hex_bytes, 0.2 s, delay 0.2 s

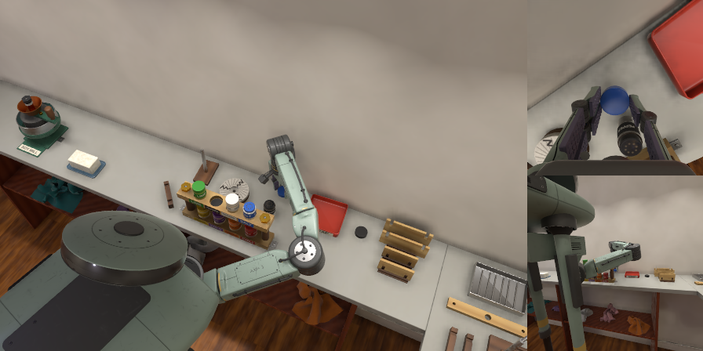R 53 1341 955, 7 100 5, 52 0 -85, 41. Base. Camera 1405, -1 80 60, 100 1 0

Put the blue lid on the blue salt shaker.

6FC88661E7D6810923B3A800800800
